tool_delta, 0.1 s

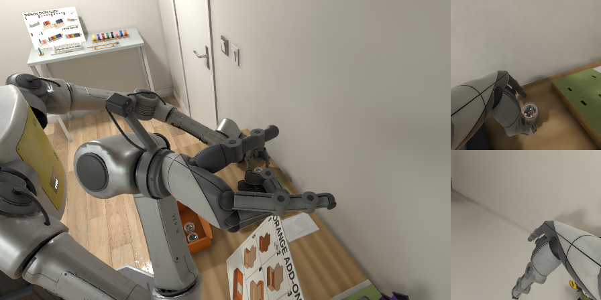R 65 217 228, 95 -12 30, 30 1 -95, 74, tips 9 -10 133, 16 112 134, 6 47 81, -11 43 71. L 114 883 886, 16 91 -38, -92 0 -39, 40, tips 12 -12 134, 16 -90 136, 7 -47 80, -11 -44 71. Base. Camera 908, -3 66 75, 100 4 0

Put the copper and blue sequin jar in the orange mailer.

R500500500500500500501t500500500i500500500m501500501r500500500 L500500506500500500501t500500500i500500500m500500500r500500500 B500500500
